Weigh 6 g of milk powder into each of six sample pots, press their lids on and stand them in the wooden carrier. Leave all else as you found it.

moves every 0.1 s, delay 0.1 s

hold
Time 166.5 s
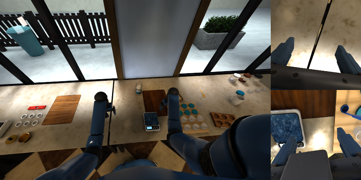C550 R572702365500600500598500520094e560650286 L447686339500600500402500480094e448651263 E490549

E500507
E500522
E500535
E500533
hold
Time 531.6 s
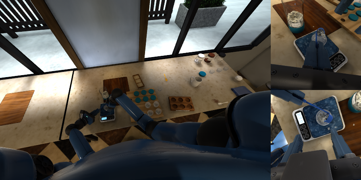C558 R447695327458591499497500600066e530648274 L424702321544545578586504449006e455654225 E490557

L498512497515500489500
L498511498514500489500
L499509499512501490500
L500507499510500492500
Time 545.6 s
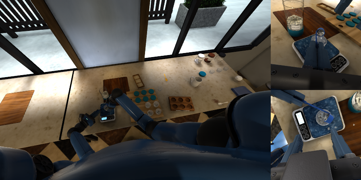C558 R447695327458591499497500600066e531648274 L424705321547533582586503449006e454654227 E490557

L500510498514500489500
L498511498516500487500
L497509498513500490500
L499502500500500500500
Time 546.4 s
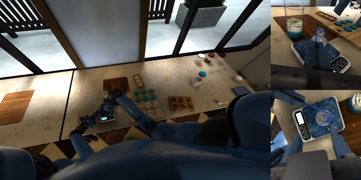C558 R447695327458591499497500600066e531648274 L424707321549522584586501449006e450654230 E490557

hold
hold
L499500500
L500498500499500502500
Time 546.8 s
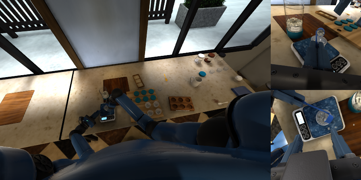C558 R447695327458591499497500600066e531648274 L424707321549522584586501449006e450654229 E490557

L501494500496500504500
L502491501492500507500
L502489502488500509500
L503487503487500510500
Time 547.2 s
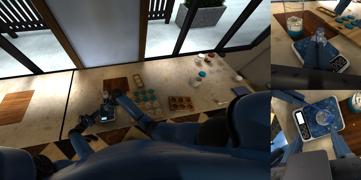C558 R447695327458591499497500600066e530648274 L424705321548531582586503449006e453654227 E490557

L502487504487500510500
L503487504486500510500
L503487504486500511500
L502485507488500510500
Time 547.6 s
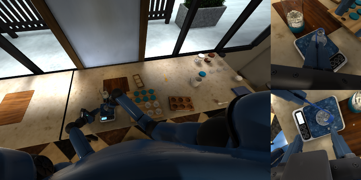C558 R447695327458591499497500600066e530648274 L425700323542551575586505449006e456654224 E490557

L500480511490500508500
L498474517491500506500
L495467523492500506500
L493462528492500506500
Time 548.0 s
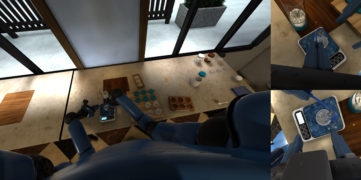C558 R447695328458591499497500600066e530648274 L425691328533571563585507448006e452654226 E490557

L492461530492500506500
L493465532492500506500
L494475537490500508500
L494485542488501509500
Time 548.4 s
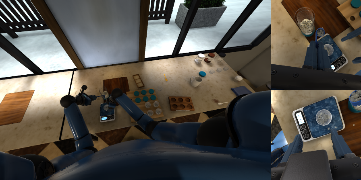C558 R447695327458591499497500600066e531648274 L421675341526581553584508447006e442653243 E490557

L495492544487500510500
L496495540489500509500
L497497529492500507500
L498498516495500504500
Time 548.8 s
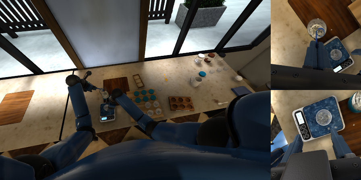C558 R447695327458591499497500600066e531648274 L419670359514592537583509445006e436645267 E490557

L499499506
hold
hold
hold
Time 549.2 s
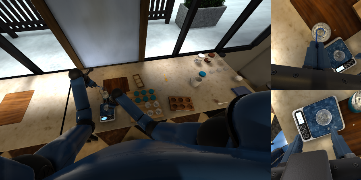C558 R447695327458591499497500600066e530648274 L418670364511594532582510444006e435642274 E490557

hold
hold
R496505502500502499500
R491511505500504498500
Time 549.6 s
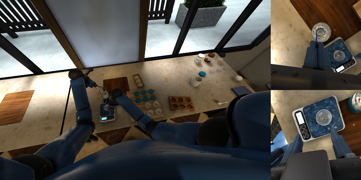C558 R447695327458591499497500600066e531648274 L418670364511594533582510444006e435643273 E490557

R484520510500508496500 L500499499
R480529513500511495500
R480530512500509496500
R483528509500507497500
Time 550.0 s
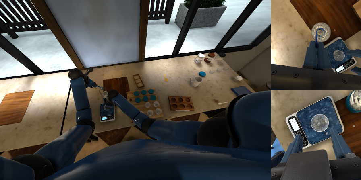C558 R441703332463593503508500600066e523645278 L418670364511594533582510444006e435643273 E490557

R487525506500504498500
R491523503
R493519502
R495514501
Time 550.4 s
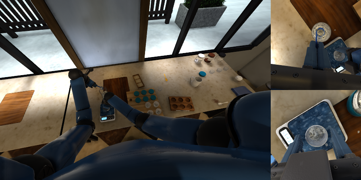C558 R435715334466594505515500599066e515639283 L418670364511594533582510444006e435643273 E490557

R497507500
L500500500
hold
R501500500500500500496
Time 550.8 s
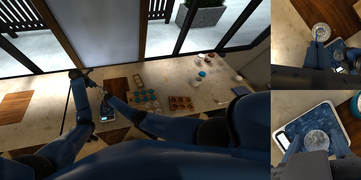C558 R433719334466594505515500599066e512637285 L418670364511594533582510444006e435643273 E490557

hold
hold
hold
R500500500500500500496
hold
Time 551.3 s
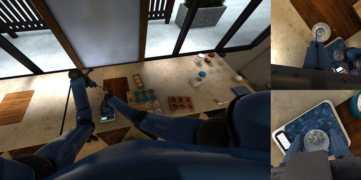C558 R433719335466594505515500599062e512637285 L418670364511594533582510444006e435643273 E490557

R500499499500500500496
hold
R501500500500500500496
hold
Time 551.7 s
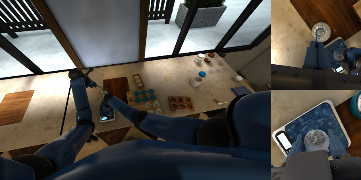C558 R433719334466594505515500599054e512637285 L418670364511594533582510444006e435643273 E490557

R500500500500500500496
hold
hold
hold
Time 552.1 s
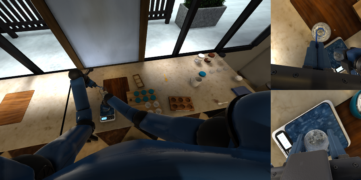C558 R433719335466594505515500599051e512637285 L418670364511594533582510444006e435643273 E490557

R500492500
R502484500500501500500
R514480501500503500500
R529479501500505500500
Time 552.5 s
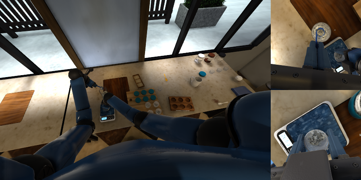C558 R434716335466594505515500599051e514638284 L418670364511594533582510444006e435643273 E490557

R542486502500506500500
R549494503500507500500
R552499503500508500500
R552500503500509500500
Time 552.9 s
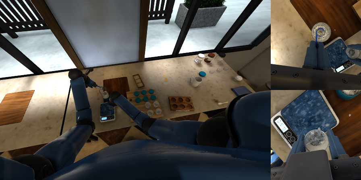C558 R450710336467594508524500597051e528647277 L418670364511594533582510444006e435643273 E490557

R552500504500509499500
R551499504500508499500
R551499503500508500500
R552499503500509500500
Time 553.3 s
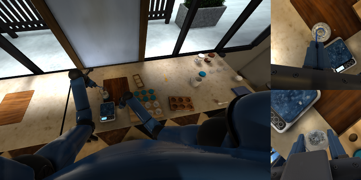C558 R473709338468594512536500593051e541652268 L418670364511594533582510444006e435643273 E490557

R552499503500509500500
R551499503500508499500
R550500503500508499500
R546503503500508499500
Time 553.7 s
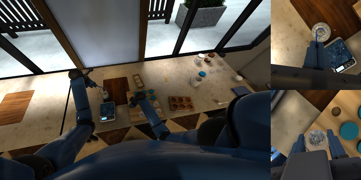C558 R496709340470594516548500588051e550654259 L418670364511594533582510444006e435643273 E490557

R532513502500505500500
R516524501500503500500
R506528500
R501525500
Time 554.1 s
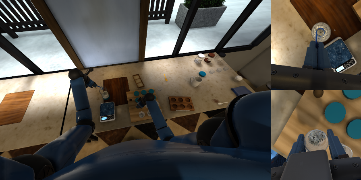C558 R510714341471594518555501583051e553654255 L418670364511594533582510444006e435643273 E490557

R499517500
R500509500
R500503500
hold
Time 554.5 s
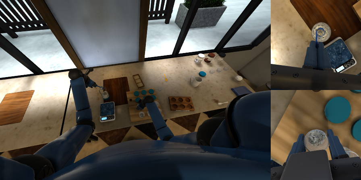C558 R510722341471594519556500583051e553654255 L418670364511594533582510444006e435643273 E490557

hold
hold
R500500500500500500515
hold
hold
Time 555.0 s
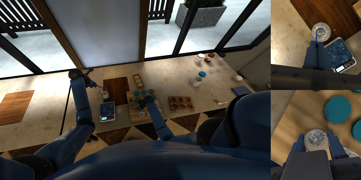C558 R510723341471594519556500583051e553654255 L418670364511594533582510444006e435643273 E490557

hold
hold
hold
R500495500
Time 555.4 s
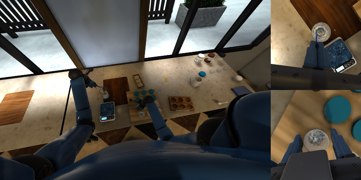C558 R510723341471594519556500583066e553654255 L418670364511594533582510444006e435643273 E490557

R500488500
R502477498
R504463497
R510456494
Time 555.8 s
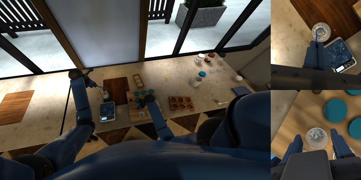C558 R511715340471594519556500583066e554654254 L418670364511594533582510444006e435643273 E490557

R519456490
R527461493501502501528
R532466502503507502500
R536470511505511503500
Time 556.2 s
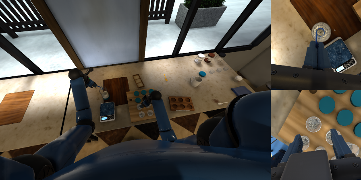C558 R520697338471593521558500582067e555654250 L418670364511594533582510444006e435643273 E490557

R540473518506514504500
R541474521507515505500
R541474522507515505500
R542474522507515504500
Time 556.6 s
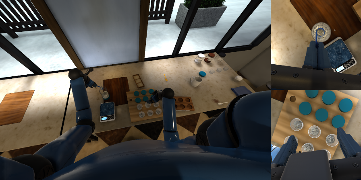C558 R535686345470589534572498570094e555654248 L418670364511594533582510444006e435643273 E490557

R542474522507515504500
R542475521507515504500
R542474521507515504500
R542474521507514504500
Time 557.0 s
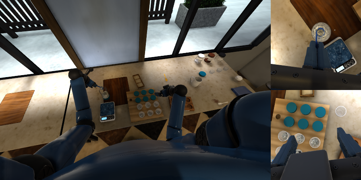C558 R556673356474582551587497549094e555654253 L418670364511594533582510444006e435643273 E490557

R540475520507514505500
R534480517506512504500
R524485511504508502500
R513491506502505501500
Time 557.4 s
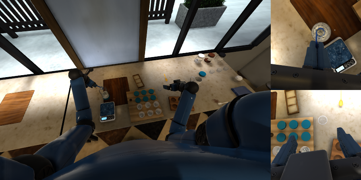C558 R572663365480575563595500531094e557654260 L418670364511594533582510444006e435643273 E490557

R505497502
R501499501
hold
hold
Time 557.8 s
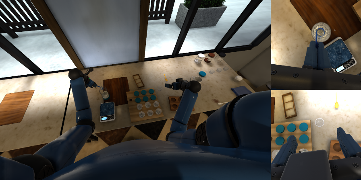C558 R574662366481574564596500528094e559654262 L418670364511594533582510444006e435643273 E490557

L500502497505497498500
L499504493510495495500
L499507489515492492500
L500510487520490491500
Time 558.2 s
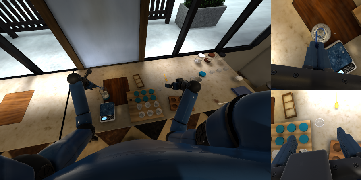C558 R574662366481574564596500528094e558654261 L418671362513589543586511450006e435645268 E490557

L501512486522489490500
L501512487522489489500
L503513489522489489500
L504514491523489490500
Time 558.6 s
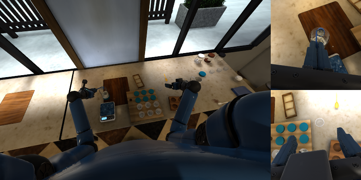C558 R574662366481574564596500528094e559654262 L418677356516568571594510469006e441653247 E490557

R500500500 L504514492523489490500
L504514493522490490500
L502513495520494492500
L500511497518498494500
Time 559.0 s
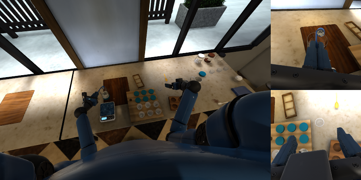C558 R574662366481574564596500528094e558654262 L420683353512539592599504486006e449654229 E490557

L499511499518500495500
L500510501517500495500
L500509501517500496500
L500509501517500496500
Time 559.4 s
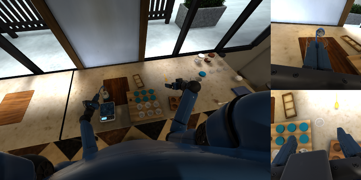C558 R574662366481574564596500528094e559654262 L420688352513516598599500487006e450654228 E490557

L501509502518500495500
L501508504519500495500
L500509504518500496500
L499508504515500497500
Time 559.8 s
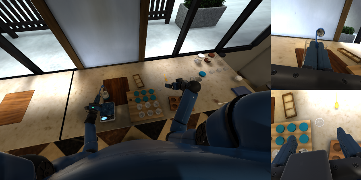C558 R574662366481574564596500528094e558654262 L421692353513484598599497486006e445654238 E490557

L500506504512499497500
L502503507507499498500
L504501510
L501501500
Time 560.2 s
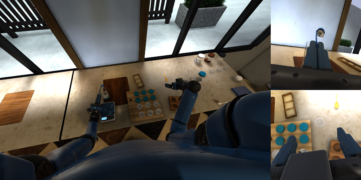C558 R574662366481574564596500528094e559654262 L421694356511469594599496487006e437650255 E490557

L497501486
L498500491
L502499507
L502499508
